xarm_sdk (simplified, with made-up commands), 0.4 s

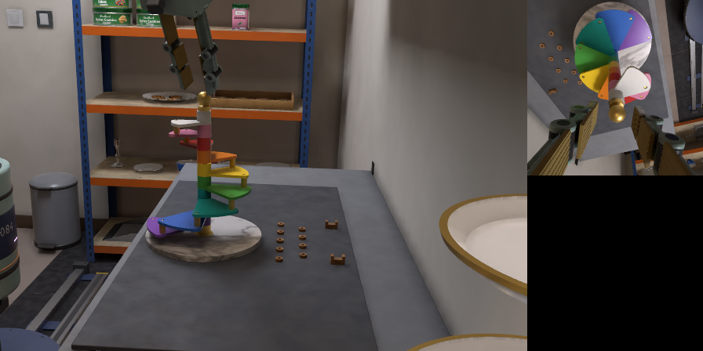R 679 -238 1150, 13 47 -87, -89 44 10, 51. Base. Camera 853 -1413 1293, -3 96 -28, 100 4 3
arm.set_servo_cartesian([678.8, -238.3, 1150.3, 173.5, 28.6, -119.1])
arm.set_gripper_position(249)
base.move(0.0, 0.0, 0.0)

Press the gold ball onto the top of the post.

arm.set_servo_cartesian([683.5, -247.9, 1131.8, 179.0, 40.7, -95.3])
base.move(0.0, -0.1, 0.0)
